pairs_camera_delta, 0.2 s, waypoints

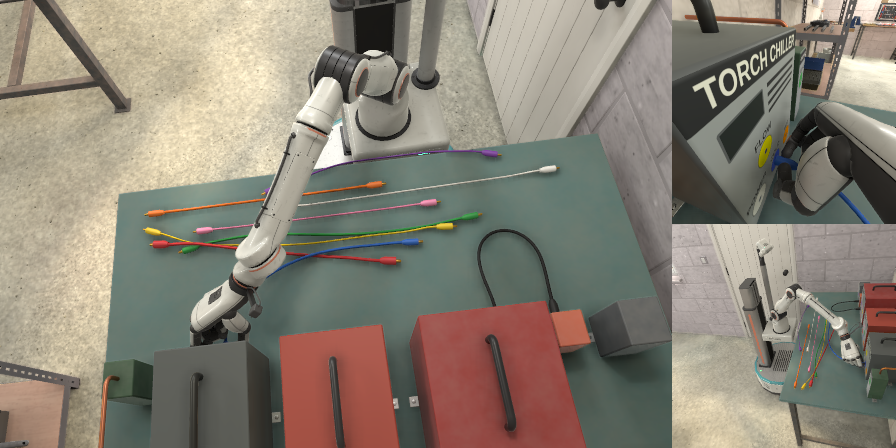R -255 302 1177, 13 82 56, -99 14 2, 0, tips 22 53 154, 25 83 157, 9 64 89, -15 61 79, -31 60 72. Base. Camera 2021, -7 -40 -92

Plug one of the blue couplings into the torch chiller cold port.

position x=+1 y=-2 z=-2 rotation rx=+0.6 ry=-0.5 rz=+0.1 thumb thumb_x=+0 thumb_y=-1 thumb_z=+0 index index_x=+0 index_y=+1 index_z=+0 middle middle_x=+0 middle_y=+0 middle_z=+0 ring ring_x=+0 ring_y=+0 ring_z=+0 little little_x=+1 little_y=+0 little_z=+0 | base forward=-1 left=+0 turn_left=+0.0
